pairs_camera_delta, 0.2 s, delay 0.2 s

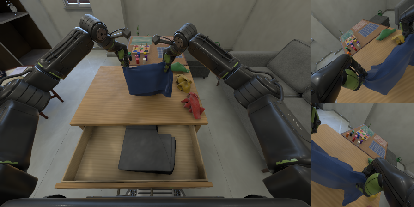R 53 -194 617, -13 64 75, -13 -77 63, 3, tips 16 28 124, 21 47 125, 3 45 124, -12 46 122, -28 87 110. L -150 -201 591, 13 65 75, -14 76 -64, 0, tips 10 -42 121, 22 -49 125, 4 -61 123, -12 -56 120, -28 -86 110. Base. Head 0 50. Camera 1335, 0 -64 -77

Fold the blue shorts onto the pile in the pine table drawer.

R: position x=+1 y=+0 z=-4 rotation rx=-0.6 ry=-0.3 rz=+0.1 grip=-3 thumb thumb_x=+4 thumb_y=+35 thumb_z=-15 index index_x=-3 index_y=-20 index_z=-10 middle middle_x=+2 middle_y=-7 middle_z=-5 ring ring_x=+0 ring_y=+1 ring_z=+0 little little_x=+0 little_y=+1 little_z=+0 | L: position x=-1 y=-1 z=-5 rotation rx=+0.0 ry=+0.0 rz=+0.1 thumb thumb_x=+9 thumb_y=-22 thumb_z=-12 index index_x=-4 index_y=+21 index_z=-10 middle middle_x=+0 middle_y=+2 middle_z=-1 ring ring_x=+0 ring_y=+0 ring_z=+0 little little_x=+0 little_y=+0 little_z=+0 | base forward=+0 left=+0 turn_left=+0.0
